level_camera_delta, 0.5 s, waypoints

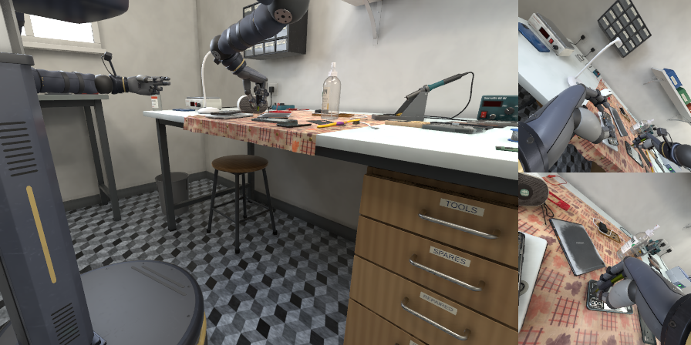R -6 37 983, 15 99 7, 87 -16 46, 3, tips 15 37 124, 24 57 126, 6 53 125, -10 41 61, -22 40 55. L -382 -48 1110, 97 0 -24, -24 0 -97, 35, tips 15 -22 124, 24 -72 125, 6 -72 125, -10 -40 66, -22 -39 59. Base. Camera 856, 0 29 96, 100 0 0

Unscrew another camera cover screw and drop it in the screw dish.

R500503500500500500497t501507498i498493497m501500500r500501497l501501498 L500500500500500500499t500500500i500500500m500500500r500500500l500500499 B500500500
